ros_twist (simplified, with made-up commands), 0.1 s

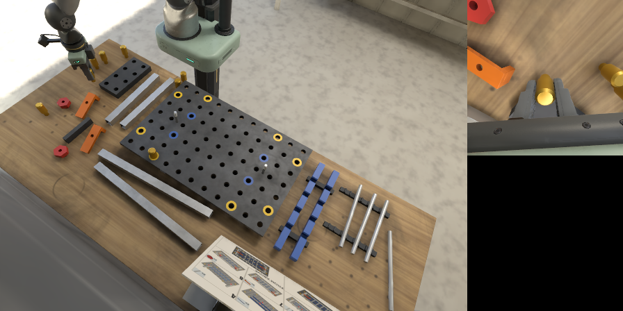R 472 -86 67, 0 -1 -100, -70 -71 0, 23. Base. Camera 837 715 807, -44 -21 -87, -54 84 7

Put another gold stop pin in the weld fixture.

twist: {linear: {x: 0.045, y: 0.181, z: 0.062}, angular: {x: 0.00, y: -0.02, z: 0.63}}
gripper: {position: 0.000}
cmd_vel: {linear: {x: 0.000, y: 0.000}, angular: {z: 0.00}}
